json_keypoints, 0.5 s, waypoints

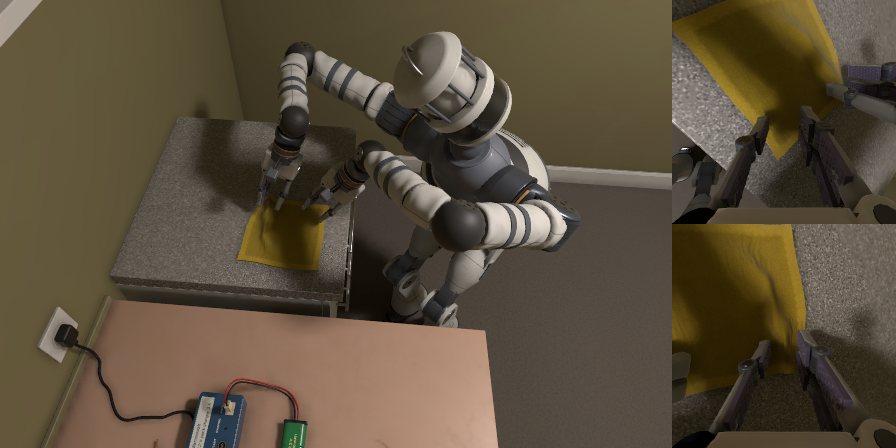R 411 -294 42, 37 -4 -93, 50 -84 23, 31. L 342 -192 46, 35 -37 -86, 10 -90 43, 36. Camera 760 366 937, -38 -45 -81, -77 64 1
{"right": {"points": [367.2, -289.2, 153.7, 398.4, -272.1, 36.2, 423.9, -315.0, 47.9]}, "left": {"points": [299.1, -148.1, 149.0, 344.5, -217.7, 58.0, 338.7, -167.2, 33.9]}}

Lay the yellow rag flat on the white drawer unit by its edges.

{"right": {"points": [371.0, -284.3, 213.6, 401.2, -265.7, 95.6, 428.9, -312.3, 108.5]}, "left": {"points": [297.9, -133.2, 208.6, 344.3, -201.7, 117.3, 338.7, -151.4, 93.7]}}
